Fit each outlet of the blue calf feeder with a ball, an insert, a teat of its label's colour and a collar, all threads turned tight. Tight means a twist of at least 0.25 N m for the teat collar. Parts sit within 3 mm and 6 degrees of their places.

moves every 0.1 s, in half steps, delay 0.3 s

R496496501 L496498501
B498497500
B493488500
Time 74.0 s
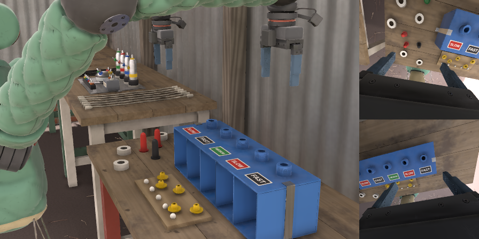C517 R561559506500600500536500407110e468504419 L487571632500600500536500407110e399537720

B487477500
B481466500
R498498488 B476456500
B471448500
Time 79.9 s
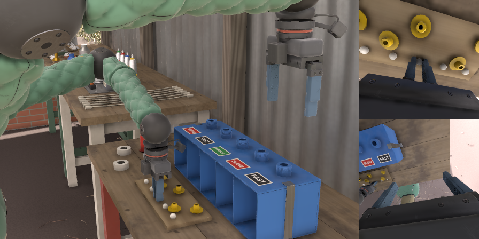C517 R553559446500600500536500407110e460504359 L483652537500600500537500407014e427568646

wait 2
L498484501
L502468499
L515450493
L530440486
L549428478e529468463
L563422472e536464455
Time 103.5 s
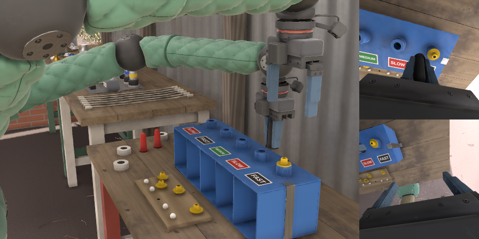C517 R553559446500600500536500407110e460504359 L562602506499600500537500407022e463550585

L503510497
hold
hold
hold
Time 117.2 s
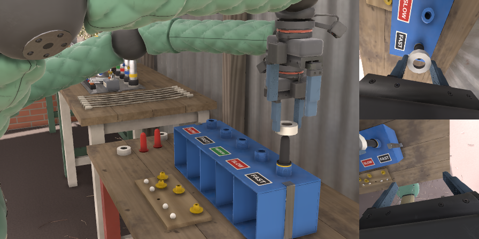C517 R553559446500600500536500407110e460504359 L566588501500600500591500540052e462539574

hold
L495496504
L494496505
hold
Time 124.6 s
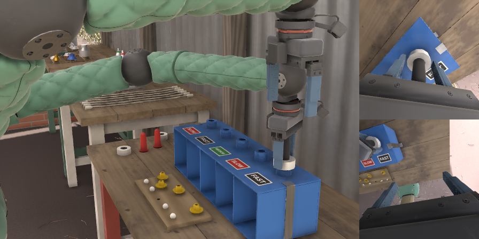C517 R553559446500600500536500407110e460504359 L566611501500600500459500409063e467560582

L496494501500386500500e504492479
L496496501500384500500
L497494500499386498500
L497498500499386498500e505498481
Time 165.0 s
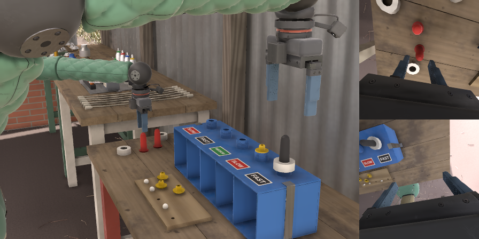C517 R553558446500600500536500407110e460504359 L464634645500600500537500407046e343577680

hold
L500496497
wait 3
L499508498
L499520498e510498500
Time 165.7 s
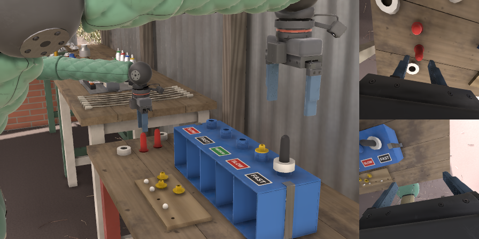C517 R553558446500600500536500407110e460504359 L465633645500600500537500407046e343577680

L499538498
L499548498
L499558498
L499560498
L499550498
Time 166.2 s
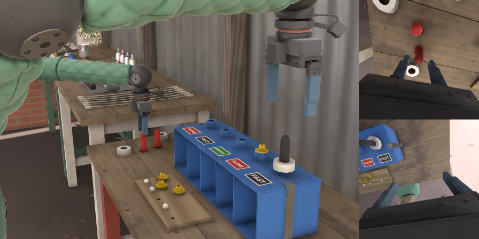C517 R553559446500600500536500407110e460504359 L465640645500600500537500407046e343578680

L499538498
L499522498
L499512498
hold
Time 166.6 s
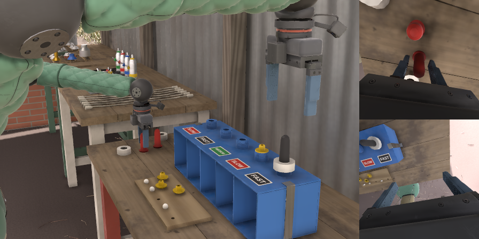C517 R553559446500600500536500407110e460504359 L465652645500600500537500407046e344581680

hold
L499496498500500500475
hold
hold
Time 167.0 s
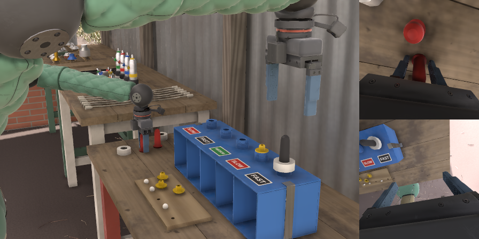C517 R553558446500600500536500407110e460504359 L465654645500600500537500407046e344582680

hold
hold
L499498498500500500497
hold
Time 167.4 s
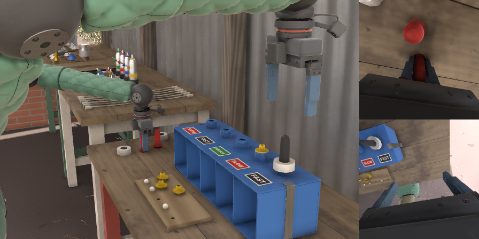C517 R553558446500600500536500407110e460504359 L465654645500600500537500407024e344582680

hold
L499484498
L501468494e510488500
L510450484e522478498
L522436470
L535426451
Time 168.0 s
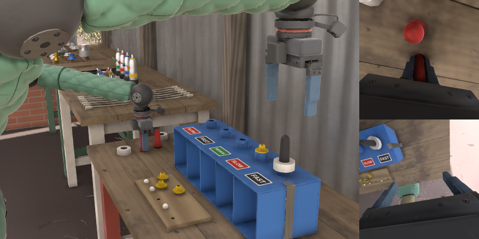C517 R553559446500600500536500407110e460504359 L465653645500600500537500407022e344581680

L543420439
L545420435
L548418435e574462486
L548418435e576456482
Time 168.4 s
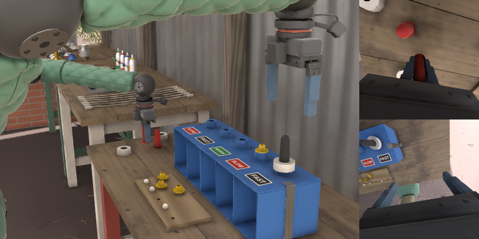C517 R553558446500600500536500407110e460504359 L469642639500600500537500407022e350577680

L548418435
L545424435
L547428434
L551452430e584472470
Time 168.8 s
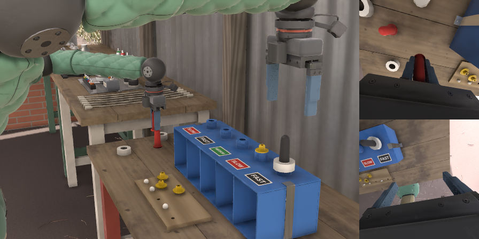C517 R553559446500600500536500407110e460504359 L481623624500600500537500407022e367567676

L556472423e590474465
L563482415e598478459
L565486411e601484454
L566488410e602484448
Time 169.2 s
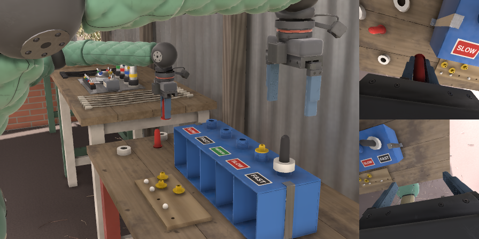C517 R553558446500600500536500407110e460504359 L492611610500600500537500407022e384560670

L565488411e598486446
L565486411e597488442
L565486411e596492437
L564488414e591494434
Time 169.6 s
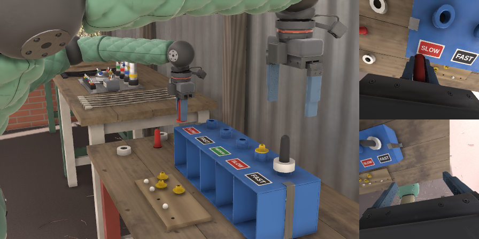C517 R553559446500600500536500407110e460504359 L504609594499600500537500407022e398556663

L564488414e590496430
L564486414500500497500e587496426
L565486411e586498422
L565488411e584498416
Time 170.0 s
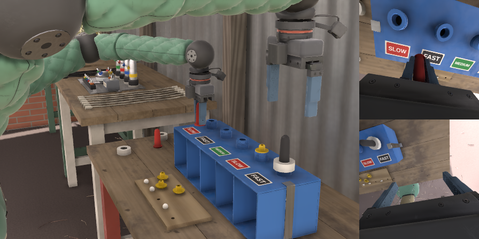C517 R553559446500600500536500407110e460504359 L519607575499600500537500407022e417553650

L563488415e578502416
L565486411e579506410
L563486413e575504405
L563488413e571506401
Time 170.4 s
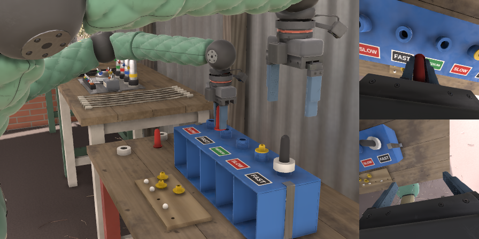C517 R553559446500600500536500407110e460504359 L535605554500600500537500407022e437550631

L561488420e565510403
L551490430e556514413
L538494448e543512429
L522504470
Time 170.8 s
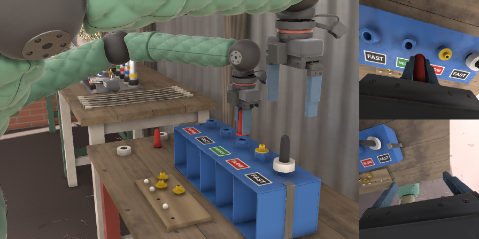C517 R553559446500600500536500407110e460504359 L549603536500600500537500407022e451550612

L509510485
L502508496
hold
hold
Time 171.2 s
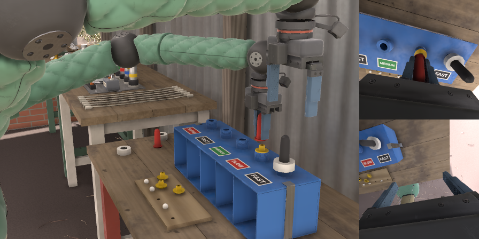C517 R553559446500600500536500407110e460504359 L556603526500600500537500407022e456551603

hold
hold
hold
L494496505
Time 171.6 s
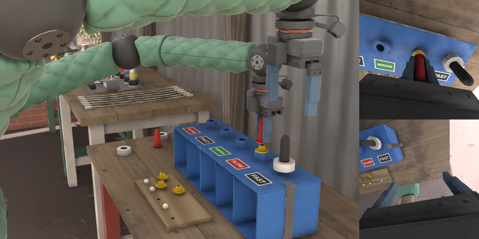C517 R553559446500600500536500407110e459504359 L557604525500600500537500407022e456551603

hold
hold
hold
hold
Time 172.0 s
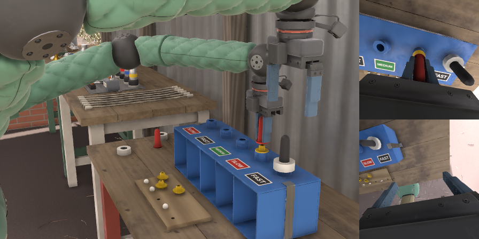C517 R553559446500600500536500407110e460504359 L556604526500600500537500407022e456551604

L497506500
L496516501
L497518503
L498516501
L498516501
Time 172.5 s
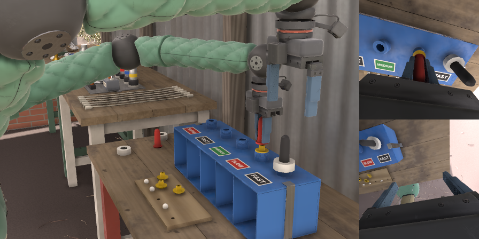C517 R553559446500600500536500407110e460504359 L556606526500600500537500407022e456552604

L497522500
L498524501
L497518503
L496512501
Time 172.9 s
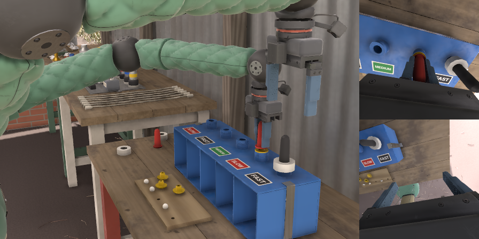C517 R553559446500600500536500407110e460504359 L556609526500600500537500407023e456554604

L496512501500500500506
hold
hold
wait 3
L496504501
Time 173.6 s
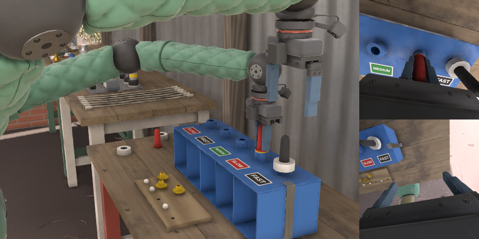C517 R553559446500600500536500407110e460504359 L556610526500600500537500407025e456555604

L496498501500500500517e508506488
L496496501e509500485
Le507506489
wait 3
L498496501
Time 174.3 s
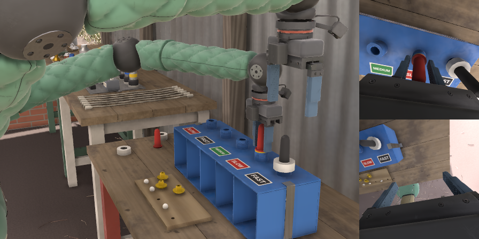C517 R553559446500600500536500407110e460504359 L556610526500600500537500407042e456554604

hold
hold
L496482501500500500530
L496464501
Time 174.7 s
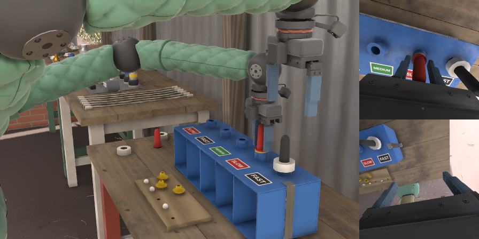C517 R553559446500600500536500407110e460504359 L556610526500600500537500407042e456554604

L498436501
L497418503e502472477
L492414512e497468484
L487432529e492478499
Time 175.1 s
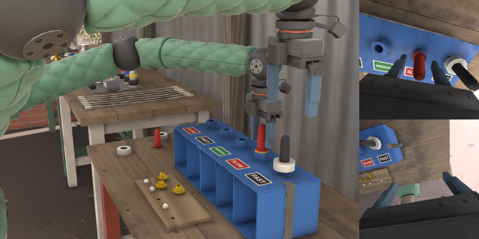C517 R553559446500600500536500407110e459504359 L556603526500600500537500407072e456551604

L477454557e483492527
L469470582e472500551
L463486600e463508566
L460500602e460514568
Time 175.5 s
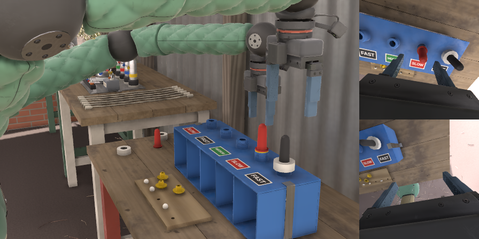C517 R553559446500600500536500407110e460504359 L554589531500600500537500407072e451544607

L458512601e460520568
L457520602e459526570
L458524604e456528567
L459526608e452526565
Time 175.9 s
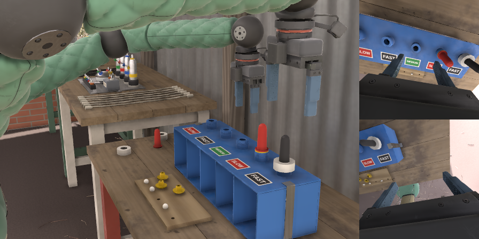C517 R553559446500600500536500407110e460504359 L547588550500600500537500407072e444544619

L459524608e451528563
L458524607e451530560
L457524605e450530556
L458524607e449528552
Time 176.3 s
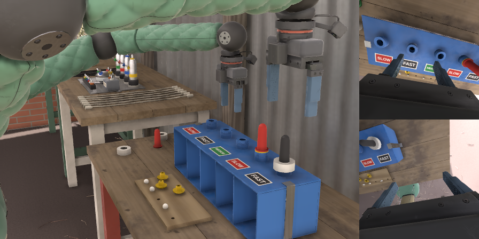C517 R553559446500600500536500407110e460504359 L538595575500600500537500407072e428549639

L458524607e450530549
L458524607e450530546
L458526607e447528543
L459526605e449528539
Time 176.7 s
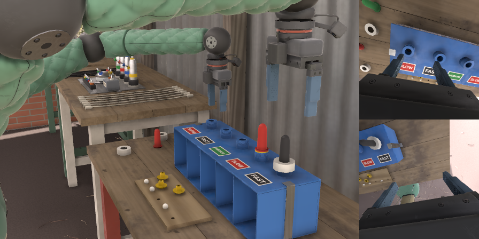C517 R553559446500600500536500407110e460504358 L529600597500600500537500407072e415553652

L459528605e452530536
L462532596e454530532
L463544594e459532528
L467554586e463536525
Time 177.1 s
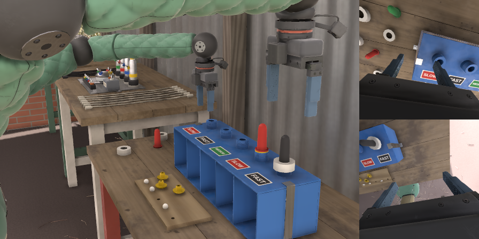C517 R553559446500600500536500407110e460504358 L521606619500600500537500407072e401558662

L472570570e475542520
L478584552e484546515
L483596542e493546511
L485600538e496546508
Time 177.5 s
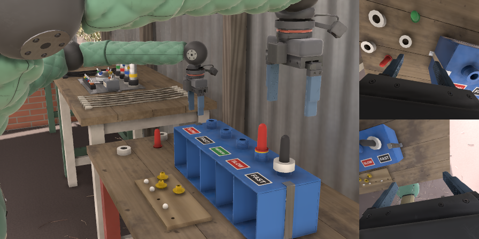C517 R553559446500600500536500407110e460504358 L514618637500600500537500407072e391565668

L487588531e495540507
L487574526e503534503
L490552519
L493530511
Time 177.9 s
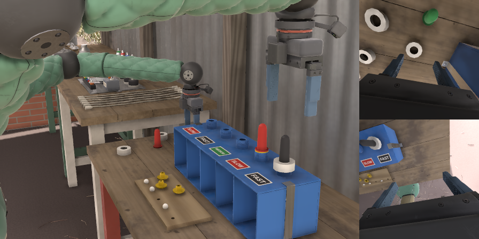C517 R553559446500600500536500407110e460504359 L511639645500600500537500407072e387573671

L497510503
hold
L499496498
hold
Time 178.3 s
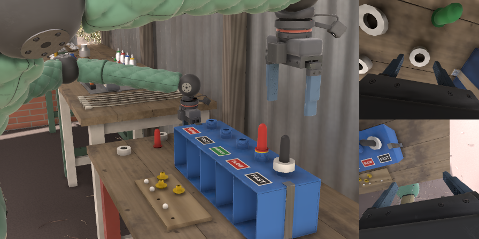C517 R553559446500600500536500407110e460504358 L510647648500600500537500407072e386577672

hold
hold
L500496497
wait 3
L499506498500502500500
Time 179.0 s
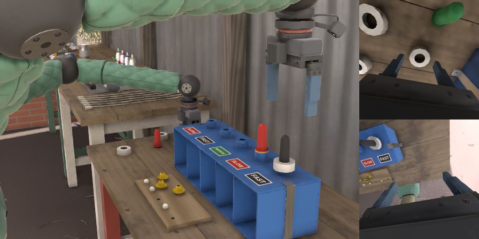C517 R553559446500600500536500407110e460504359 L510647648500600500537500407072e386577672

L499514498500504500500
L499522498500504500500
L498524501
L498520501500502500500
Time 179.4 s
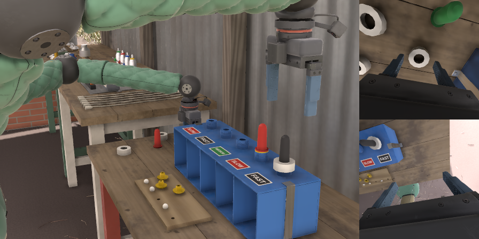C517 R553559446500600500536500407110e460504358 L510649648500600500536500407072e387578672

L497512500
hold
hold
L497496500500500500460
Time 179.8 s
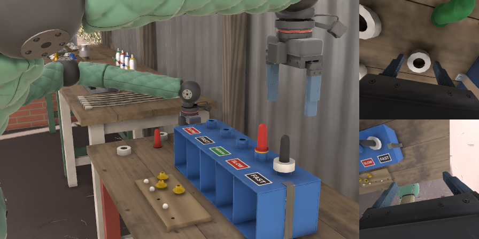C517 R553559446500600500536500407110e460504358 L510653648500600500534500406072e387580672

L497498500500500500460
L500498500500500500460
L500498500500500500460
L499498498502500499490
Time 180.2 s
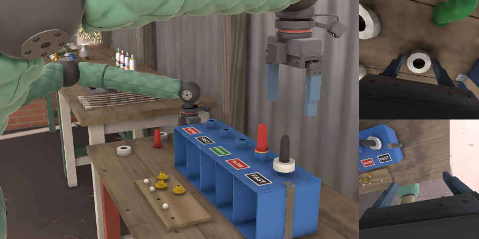C517 R553559446500600500536500407110e460504358 L510654648500600500534500406053e387580672

L497498500502500499490
L497498500500500500490
hold
hold
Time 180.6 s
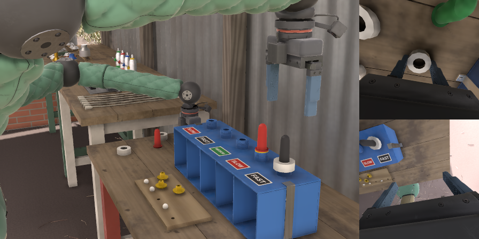C517 R553559446500600500536500407110e460504359 L510654648500600501534500406052e387580672

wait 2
L499484498500488500500
L499466498500478500500e509488495
L502440490499472498500e511478494
L505420481500472500500e518474490
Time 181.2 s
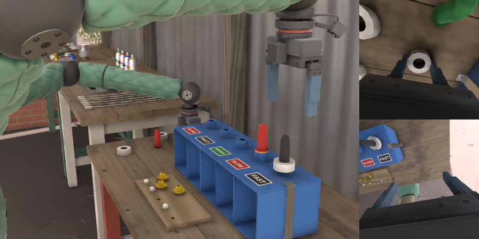C517 R553559446500600500536500407110e460504359 L510653648500600500537500407052e387580672

L509404470500472500500e527466486
L512398461500472500500e530462483
L514394457500472500500e533460481
L515398455500474500500e536460478
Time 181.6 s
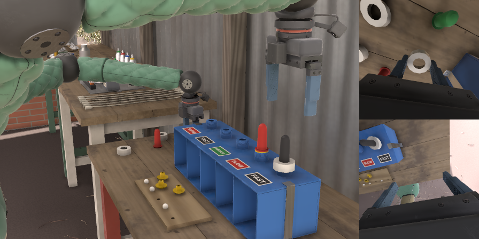C517 R553558446500600500536500407110e460504358 L511640645500600500553500415052e387575671

L517406448500474500500e539462476
L521422437500474500500e548466471
L526432424500472500500e559468465
L530442414500472500500e564472461
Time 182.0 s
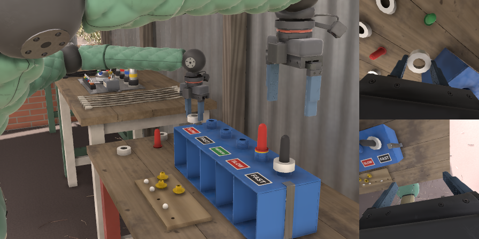C517 R553559446500600500536500407110e460504358 L515617634500600500571500429052e392564667

L534452408500472500500e570474456
L534464403500474500500e570478453
L534470400500474500500e572480449
L534472400499472498500e571482448
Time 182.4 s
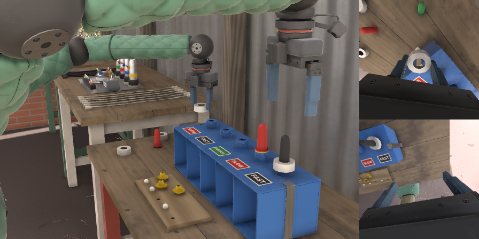C517 R553559446500600500536500407110e460504359 L522605617500600500584500445052e403556660

L535470397499472498500e573482443
L535472397499472498500e570480440
L534474400500474500500
L536472398500474500500
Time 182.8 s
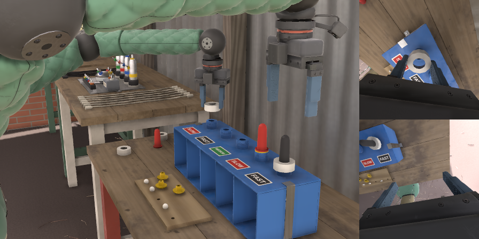C517 R553559446500600500536500407110e460504358 L530599595500600500593500463052e416550650

L538472397499472498500
L536472398499472498500e567482424
L533474401500472500500e565480419
L533470398502472499500e564482414
